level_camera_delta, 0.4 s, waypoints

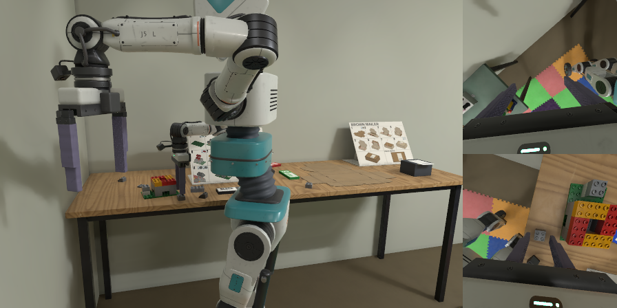R -218 428 1337, 0 100 0, -38 0 93, 52. L -255 165 606, 0 100 0, 27 0 96, 128. Base. Camera 1257, 0 20 98, 100 -1 0

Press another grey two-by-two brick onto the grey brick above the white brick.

R501522501500501500500 B500500500
